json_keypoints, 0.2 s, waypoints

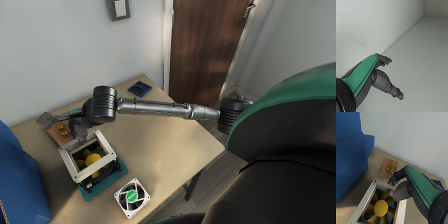R 459 -24 133, -1 33 -94, 100 3 0, 8, tips 14 33 124, 23 57 125, 6 57 125, -10 43 56, -22 42 51. L 407 436 742, 99 -7 15, -3 -96 -27, 96, tips 15 12 123, 21 -106 124, 4 -106 125, -13 -107 122, -28 -104 102. Base. Head -39 46. Camera 88 -50 567, 50 -44 -75, -63 -78 4
{"right": {"points": [460.0, -62.9, 246.1, 444.7, -24.0, 132.7, 473.1, -23.2, 132.7], "thumb": [14.4, 33.4, 123.9], "index": [22.6, 56.6, 125.2], "middle": [6.3, 57.0, 125.0], "ring": [-10.2, 42.6, 56.1], "little": [-21.9, 41.6, 51.1]}, "left": {"points": [288.1, 444.8, 724.7, 404.8, 380.3, 726.4, 408.3, 491.9, 757.8], "thumb": [15.1, 12.0, 123.1], "index": [21.1, -105.7, 124.2], "middle": [4.0, -106.2, 125.3], "ring": [-12.6, -106.9, 121.5], "little": [-28.1, -104.4, 102.2]}, "base": [0.0, 0.0, 0.000], "head": [-0.678, 0.799]}

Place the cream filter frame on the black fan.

{"right": {"points": [461.0, -63.0, 245.1, 449.1, -24.0, 131.8, 469.1, -23.5, 131.6], "thumb": [17.1, 58.4, 114.0], "index": [20.7, 43.8, 120.2], "middle": [5.1, 45.0, 118.9], "ring": [-10.4, 42.9, 56.0], "little": [-21.5, 41.6, 51.0]}, "left": {"points": [288.2, 444.7, 724.7, 404.9, 380.2, 726.4, 408.4, 491.8, 757.8]}, "base": [0.1, 0.0, 0.000]}
